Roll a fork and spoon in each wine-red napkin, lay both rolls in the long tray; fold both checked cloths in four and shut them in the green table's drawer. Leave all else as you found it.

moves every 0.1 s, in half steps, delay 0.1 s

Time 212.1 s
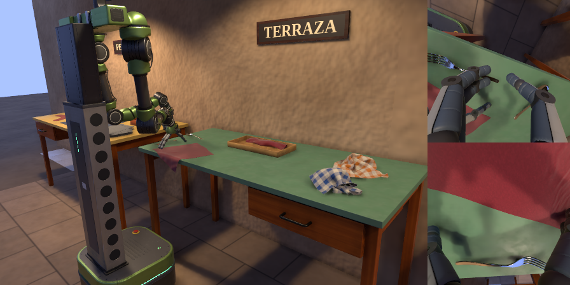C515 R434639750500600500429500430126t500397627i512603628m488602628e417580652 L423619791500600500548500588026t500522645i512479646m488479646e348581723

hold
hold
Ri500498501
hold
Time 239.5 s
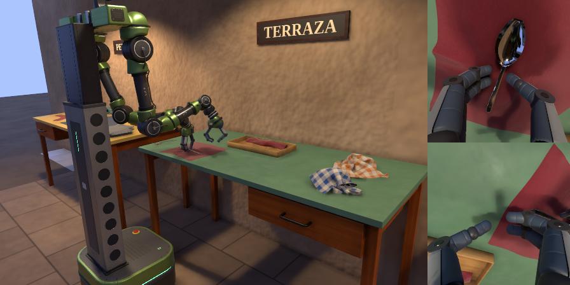C515 R504617686495600501403495523022t500480630i512519631m488519631e421581641 L462634714499600500550500587024t500521645i512480646m488480646e368577711

L496466501m500496500
R496498501 L492450506t500502500i500498500
R493498507 L482438516500498500500
R486500514501500499500 L468434527500496500500
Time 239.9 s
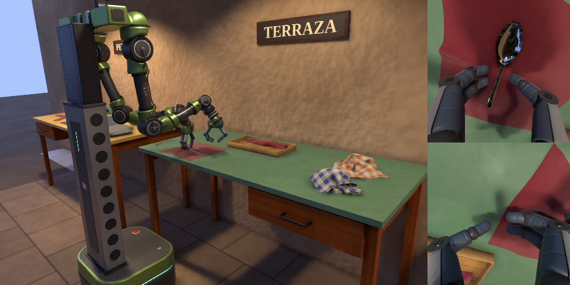C515 R504617686495600501403495523022t500480630i512519631m488519631e421581641 L462629714499600500550500587034t500527645i512475647m488475647e368577711

R480500523503500497500 L450442543500492500500t500499500i500501500
R473502533503498494500 L433456557500490500500
R468502539 L420470570500490500500
R466504543503498494500 L413478577500490500500
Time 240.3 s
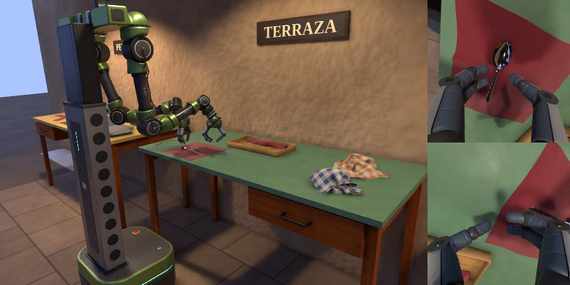C515 R502618689496600502403496522022t500480630i512519631m488519631e420581640 L456620720500600500547500588034t500526646i512475647m488475646e363578713

R466504543503498494500 L409480579500488500500
R466504543503498494500 L409482579500488500500
R465504544503498494500 L409482579500488500500
R464504543503498494500 L407484580501488501500
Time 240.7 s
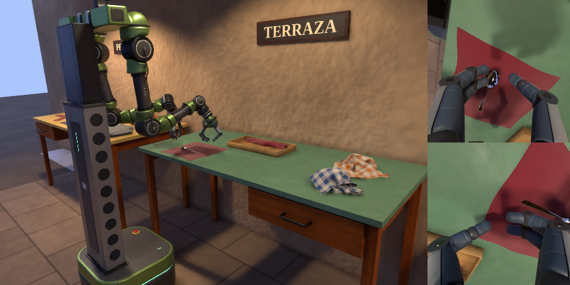C515 R497618696500600503402499521022t500480630i512519631m488519631e419581640 L442617732500600500541500591034t500526646i512475647m488475646e350581716

R464504543503498494500 L407484580501488501500
R462504544503500494500 L406484579501488501500
R458504549 L407486577501486501500
R451504556504504496500 L405488574503484500500
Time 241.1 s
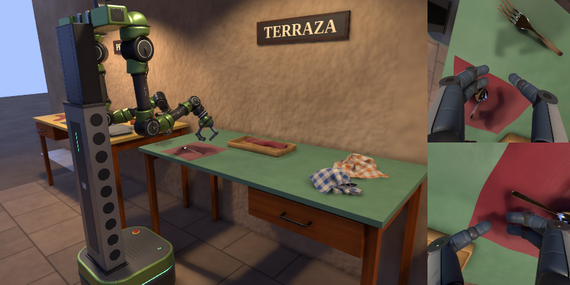C515 R491619703503600504402502520022t500480630i512519631m488519631e418581639 L427614746500600499535501594034t500526646i512475647m488475646e339581716

R441506563504506499500 L403490573503480500500
R430506571506508500500 L400494570500476500500
R423506579506510500500 L399496569500474500500
R419508583507512501500 L399498569500472500500
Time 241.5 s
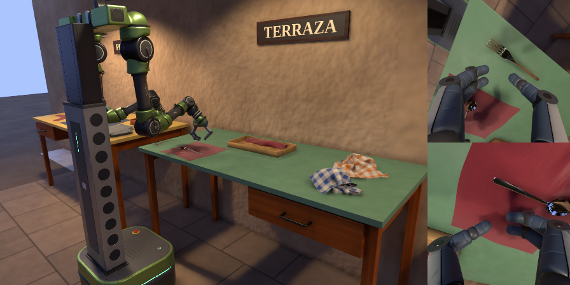C515 R482620713505600506403503523022t500480630i512519631m488519631e419581641 L412612758500600500525500597034t500526646i512475647m488475646e329581712

R416510583507514501500 L397498567501470501500
R415508584507514501500 L399498566501470501500
R415508584506514503500 L399500566501470501500
R415508584506512503500 L399500566501472501500
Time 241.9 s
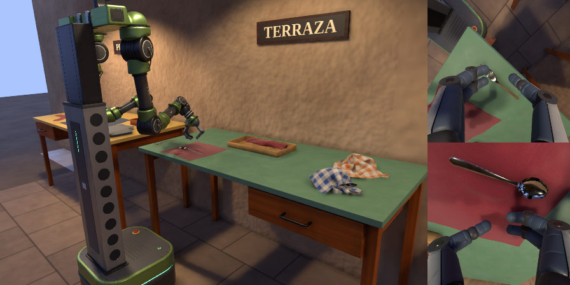C515 R469622727505599509405502530022t500480630i512519631m488519631e420581647 L395612769500600499509501600034t500526646i512475647m488475646e324580706

R415508584507512504500 L399500566501472501500
R415508584509514503500 L399498566501472501500
R413508583506516503500 L404498563501472501500
R413510580504518504500 L413498557501476501500
